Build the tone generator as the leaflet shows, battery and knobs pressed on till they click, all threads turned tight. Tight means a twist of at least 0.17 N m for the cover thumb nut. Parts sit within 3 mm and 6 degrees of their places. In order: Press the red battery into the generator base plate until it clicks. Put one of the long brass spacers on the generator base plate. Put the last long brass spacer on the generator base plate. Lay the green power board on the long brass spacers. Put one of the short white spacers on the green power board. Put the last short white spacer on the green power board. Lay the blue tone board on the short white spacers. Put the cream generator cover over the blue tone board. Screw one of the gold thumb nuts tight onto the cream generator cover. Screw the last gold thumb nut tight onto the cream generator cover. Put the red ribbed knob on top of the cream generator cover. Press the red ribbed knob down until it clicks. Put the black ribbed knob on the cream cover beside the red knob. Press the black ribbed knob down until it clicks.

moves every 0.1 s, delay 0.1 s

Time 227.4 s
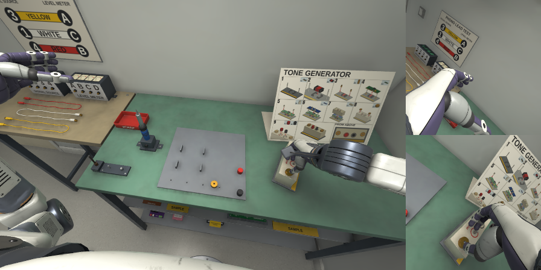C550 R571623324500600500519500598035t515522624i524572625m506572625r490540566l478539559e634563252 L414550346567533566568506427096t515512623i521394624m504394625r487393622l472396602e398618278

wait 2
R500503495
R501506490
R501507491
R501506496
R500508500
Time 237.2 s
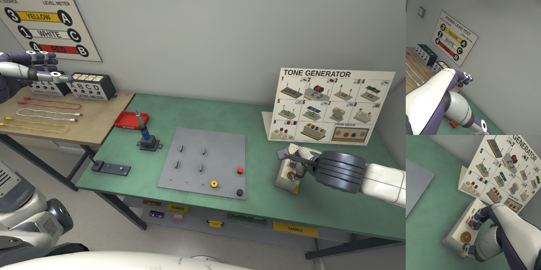C550 R572626318500600500540500592036t515521624i524572625m506572625r490540566l478539560e634566253 L414550346567533566568506427096t515512623i521394624m504394625r487393622l472396602e398618278

R500511500
R500509500
R500506500
hold
hold
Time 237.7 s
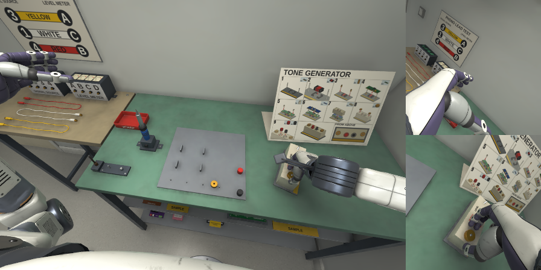C550 R572630318500600500540500592036t515521624i524572625m506572625r490540566l478539560e633568253 L414550346567533566568506427096t515512623i521394624m504394625r487393622l472396602e398618278

hold
Rt500503500i500499500m500498500
R500499500500498500500t501512498i499495499m500494498r500500498l501501498
R500499500500490500500t501521495i499491498m499490497r500500497l501500497e504491492
R500499500500480500500t499498501i500501501m500501501r500500501l500500501
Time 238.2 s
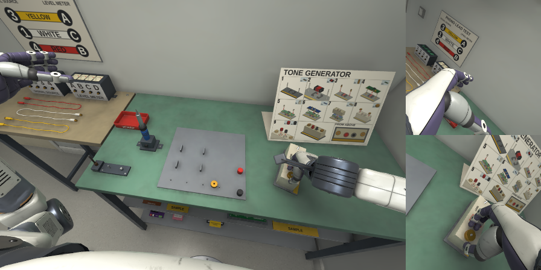C550 R572630318500600500539500592030t516525624i524570625m506570625r490540565l479539559e633568253 L414550346567533566568506427096t515512623i521394624m504394625r487393622l472396602e398618278

R501499500500465500500t499491502m500505502l500500502
R501500500500454500500t499490502
R501500500500454500500t500496500
R500500500500459501500e504485485
R500499501500465501500t500501500
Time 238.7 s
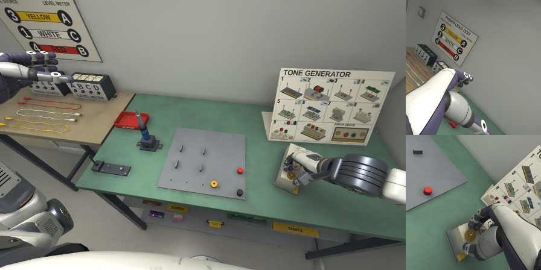C550 R572630318501600499479501598034t515522625i524571626m506571625r490540566l479539560e637561240 L414550346567533566568507427096t515512623i521394624m504394625r487393622l472396602e398618278

R500499502501479501500t500501500
hold
hold
hold
Rt500502500i500498500m500499500
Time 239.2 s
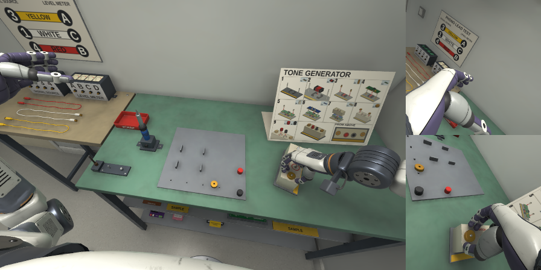C550 R572630318500600500449500586033t515523625i524571626m506571625r490540566l479539560e638558239 L414550346567533566568506427096t515512623i521394624m504394625r487393622l472396602e398618278

R501500500t500505500i500494500m500495500
R502501500t500505500i500494500m500495500
Rt500505500i500494500m500495500
Rt500505500i500494500m500495500
Rt500504500i500498500m500495500
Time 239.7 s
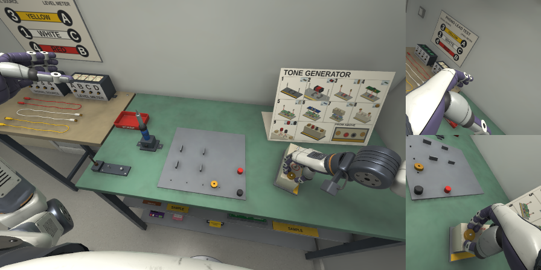C550 R572630318500600500449500586022t515528625i524565626m506566625r490540566l479539560e638558238 L414550346567533566568506427096t515512623i521394624m504394625r487393622l472396602e398618278

Rt500499500i500499499m500495500
Rt500505498i499494498m500498499
Rt501516495i499489497m500494497r500500498l500500498
Rt502520494i498488497m500492496r500500497
Rr500500497l501500497
R500501500t502519494i498488496r500500497
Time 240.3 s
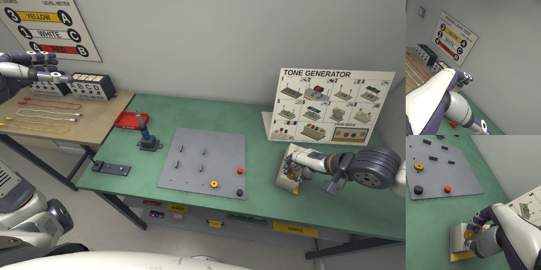C550 R572630318500600500449500586017t515530624i524563626m507562625r490540564l479539558e638558238 L414550346567533566568506427096t515512623i521394624m504394625r487393622l472396602e398618278

R500503500500501500500t502519494m499492496r500500497l501501497
R500503500500506500500t502520493r500500497
R500502500500511500500t503523492i497487496m499491496r500500497l500500498
R500502500500514500500t504525491i497486496m500490496r500501497l500500498
R500502500500515500500t506526490i497486495m500489495l500500498
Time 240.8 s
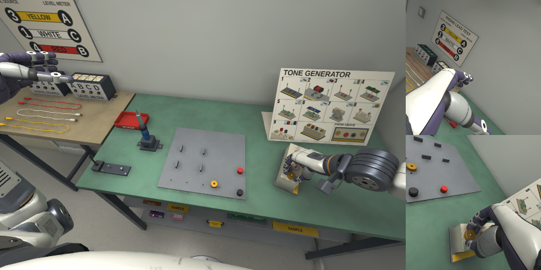C550 R572630318500600500458499591016t513531624i524562626m506562625r490540560l479540554e638559239 L414550346567533566568506427096t515512623i521394624m504394625r487393622l472396602e398618278

R501502500500515499500r500501498l500501498
R501502500500514499500
R501502500500509500500
Rt510526491m499488495r499501499l500501499
hold
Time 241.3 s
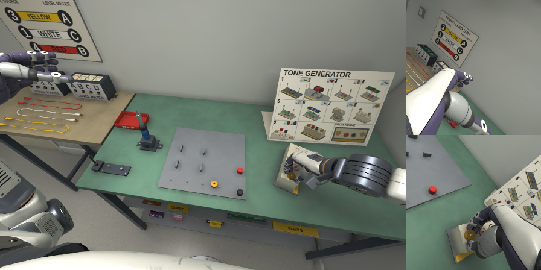C550 R572630318500600501477499597015t510531624i524561625m507562625r490541557l478541552e637560240 L414550346567533566568506427096t515512623i521394624m504394625r487393622l472396602e398618278

R501502500499501500500t512526491r500501499
hold
hold
R500502500500506499500t513530487i496484494m499486493r500501500
R500502500500512499500t513532486i496483493
R500502500500515500500
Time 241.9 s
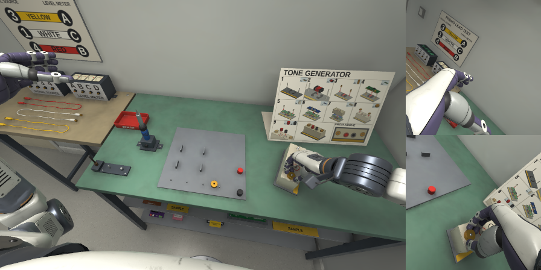C550 R572630318500600501480499598015t511531624i524561626m506561625r490542556l478542551e637560240 L414550346567533566568506427096t515512623i521394624m504394625r487393622l472396602e398618278

R501502500499514500500t514532486
R501502501499510500500
hold
hold
hold
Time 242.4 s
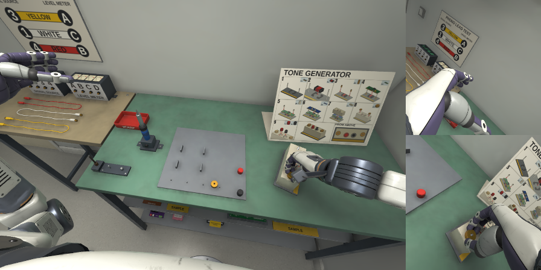C550 R572630318500600500498500600015t515531624i524560625m505562625r490543556l478542551e637562243 L414550346567533566568506427096t515512623i521394624m504394625r487393622l472396602e398618278

hold
R502502500500507500500
R502502500500513500500
R502502500500515500500
R502502500499515499500
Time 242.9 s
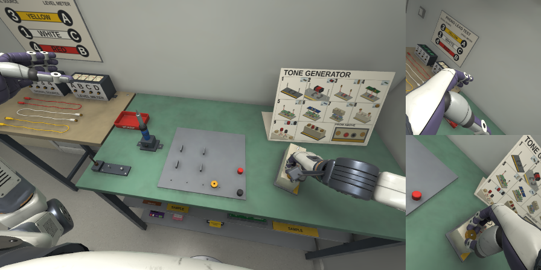C550 R572631318500600501508499600015t514531624i524560625m505562625r490543556l478542551e636563244 L414550346567533566568506427096t515512623i521394624m504394625r487393622l472396602e398618278

R503502501499510499500
hold
R504502500500502500500t501528487i498487495m500483492
Rt493513494i499490497m500488495
hold
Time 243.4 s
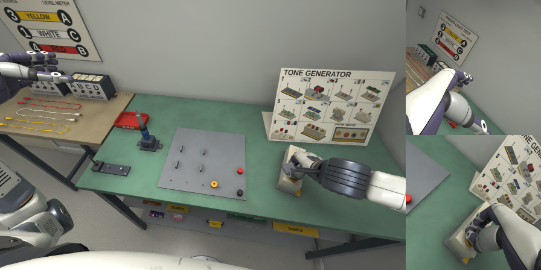C550 R572631318500600500519500598000t526550618i522553623m505553621r490543556l478542551e635565247 L414550346567533566568506427096t515512623i521394624m504394625r487393622l472396602e398618278

Rt493512494i499488496m500494498
R499500498t495513494m500493497
R499495498t493504498i499494497m500499499r500499502l500499501
R499490499t490486504i500507500m501511502r500496504l501498505
R499483499t489473506i500515500m501519504r500498508
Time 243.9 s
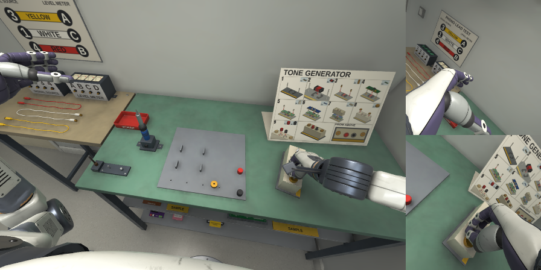C550 R572629318500600500519500598000t525549618i523556625m505552621r490542557l478541552e635564247 L414550346567533566568506427096t515512623i521394624m504394625r487393622l472396602e398618278

R500481500t492474506i501515501m501518504l501499506e501490500
R500487500t497484502r500500504
Rr500500502l500499502
Ri499501500l500500501
Rr500500501l500500501
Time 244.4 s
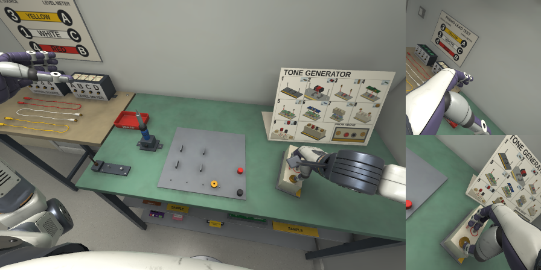C550 R572623318500600500519500598036t515521624i524572626m506572626r490540565l479539559e636561247 L414550346567533566568506427096t515512623i521394624m504394625r487393622l472396602e398618278

hold
hold
R493495500t500503500i500498500m500498500
R485491500t501509499i500495499m500495499r500500498l500500499
R475490500500495500500t500504500i500497500m500497499r499500500l500500499
R466493499500490500500t500498500i500501500m500501500r500500501l500500501
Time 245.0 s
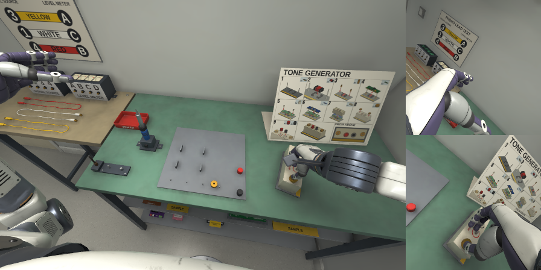C550 R568621318500600500519500598027t515526624i523569625m506569625r490540565l479539559e635561249 L414550346567533566568507427096t515512623i521394624m504394625r487393622l472396602e398618278

R455496499500487500500r500500501l500500501
R448498499500486500500e480508545
R444500499500485500500e475508549
R444502499500486500500e472509548
R445504499500486500500
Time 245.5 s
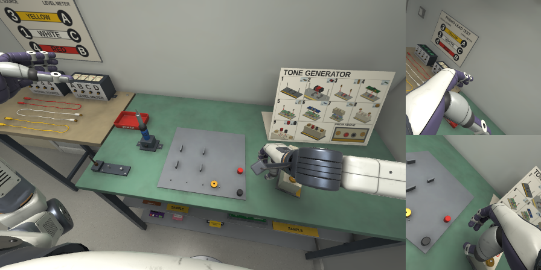C550 R543620317500600500495500600033t515523624i523571625m506571625r490540566l478539560e627565269 L414550346567533566569506427096t515512623i521394624m504394625r487393622l472396602e398618278

R445506499500486500500
R446509499500486500500
R447512498500485500500e463513534
R455515499500488501500e467510526
R465516499500492501500
